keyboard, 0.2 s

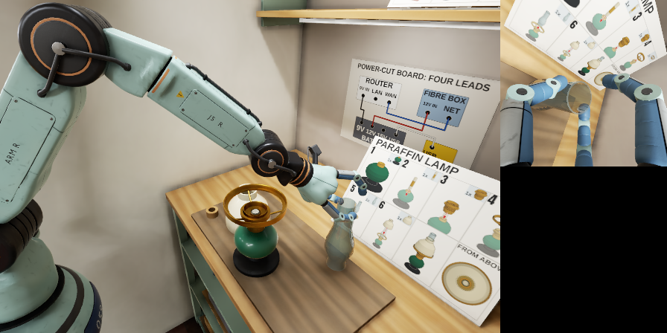R 222 400 512, 78 61 14, 45 -40 -80, 50, tips 0 -33 148, 32 18 147, -25 16 148. Camera 613, -1 50 87, 100 2 0

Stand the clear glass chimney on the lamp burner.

> x16 thumb 0 5 -2 middle 7 -5 -1
